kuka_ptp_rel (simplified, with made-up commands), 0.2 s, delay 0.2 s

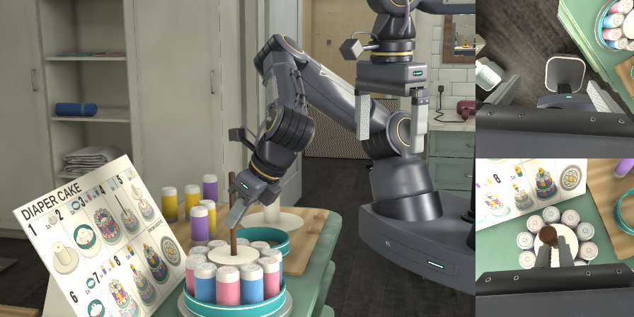R joints 0 53 41 88 -80 90 125, 542 -119 183, 27 -47 -84, -87 -49 0, 11. L joints -23 13 -1 85 -18 90 24, 416 162 375, 0 0 -100, 0 -100 0, 110. Torso joints 576. Base. Camera 1102 884 576, -48 -85 -23, -87 50 -2

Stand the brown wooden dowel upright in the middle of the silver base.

R: PTP_REL {A1 0.06, A2 1.36, A3 -1.08, A4 0.56, A5 -0.96, A6 -1.33, A7 1.41}
R: GRIP(0.5)
